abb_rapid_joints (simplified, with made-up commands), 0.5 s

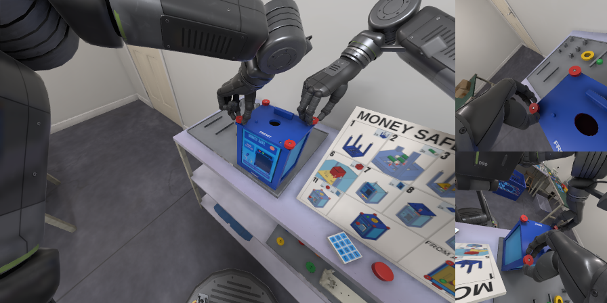R joints 112 27 -83 57 130 -102 -76, 545 -138 222, -1 -2 -100, -46 89 -1, 22, tips 15 28 125, 23 65 125, 6 64 125, -10 40 66, -21 39 59. L joints 142 10 -118 90 100 -91 115, 524 63 219, -1 -1 -100, -68 -73 2, 21, tips 15 -28 125, 24 -64 126, 6 -65 126, -10 -40 66, -21 -39 60. Torso joints 188. Base. Head 12 38. Camera 156 16 471, 67 16 -73, 20 -98 -3
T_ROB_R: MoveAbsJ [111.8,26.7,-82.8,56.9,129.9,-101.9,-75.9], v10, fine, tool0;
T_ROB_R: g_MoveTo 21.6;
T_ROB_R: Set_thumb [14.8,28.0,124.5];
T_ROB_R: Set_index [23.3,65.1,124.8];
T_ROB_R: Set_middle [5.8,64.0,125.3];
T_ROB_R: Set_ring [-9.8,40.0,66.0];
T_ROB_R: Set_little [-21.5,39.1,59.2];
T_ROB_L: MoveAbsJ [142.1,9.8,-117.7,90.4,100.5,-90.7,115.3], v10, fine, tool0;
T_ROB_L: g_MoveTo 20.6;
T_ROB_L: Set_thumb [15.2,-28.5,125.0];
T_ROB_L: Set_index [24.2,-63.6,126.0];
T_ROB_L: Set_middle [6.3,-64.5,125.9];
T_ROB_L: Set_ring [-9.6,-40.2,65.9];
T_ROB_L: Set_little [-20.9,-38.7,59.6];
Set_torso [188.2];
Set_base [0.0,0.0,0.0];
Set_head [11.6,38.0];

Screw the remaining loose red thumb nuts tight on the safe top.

T_ROB_R: MoveAbsJ [114.5,36.9,-86.2,74.0,125.7,-82.0,-48.0], v150, fine, tool0;
T_ROB_R: g_MoveTo 0.0;
T_ROB_R: Set_thumb [19.5,65.2,107.7];
T_ROB_R: Set_index [21.3,48.2,118.7];
T_ROB_R: Set_middle [5.4,45.7,116.4];
T_ROB_R: Set_ring [-9.8,40.0,63.5];
T_ROB_R: Set_little [-20.5,39.1,56.2];
T_ROB_L: MoveAbsJ [142.1,19.5,-114.9,100.4,91.8,-77.5,95.1], v80, fine, tool0;
T_ROB_L: g_MoveTo 2.2;
T_ROB_L: Set_thumb [16.7,-47.0,119.2];
T_ROB_L: Set_index [22.6,-53.3,122.4];
T_ROB_L: Set_middle [6.3,-56.0,122.5];
T_ROB_L: Set_ring [-9.5,-40.1,61.5];
T_ROB_L: Set_little [-19.9,-38.7,55.5];
Set_base [0.1,-0.1,0.0];
